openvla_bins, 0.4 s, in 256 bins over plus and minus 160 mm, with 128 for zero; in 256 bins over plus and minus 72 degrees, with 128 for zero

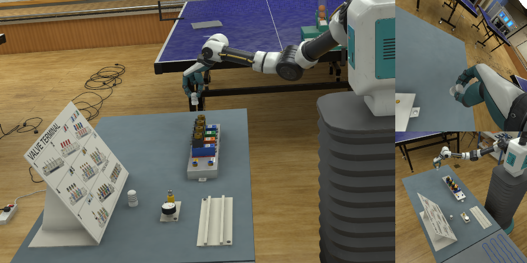R -13 -146 2222, 7 93 37, -88 -11 46, 17, tips 15 30 124, 24 63 126, 6 63 125, -10 40 58, -21 40 53. Base. Camera 795, -9 -93 -36

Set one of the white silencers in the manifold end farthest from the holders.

143 112 87 124 80 109 7 128 128 128 128 128 128 128 128 128 128 129 127 128 129 127 128 128 128
